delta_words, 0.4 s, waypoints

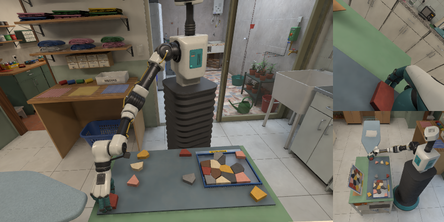R -278 640 379, 0 100 -1, 4 -1 -100, 57, tips 15 10 125, 24 82 126, 6 82 126, -10 40 66, -21 40 59. Base. Camera 674, -3 49 87, 100 6 0

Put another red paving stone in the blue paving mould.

R up 13 close 17t500515499i500492499m500491498r500500495l501501496 B500500500
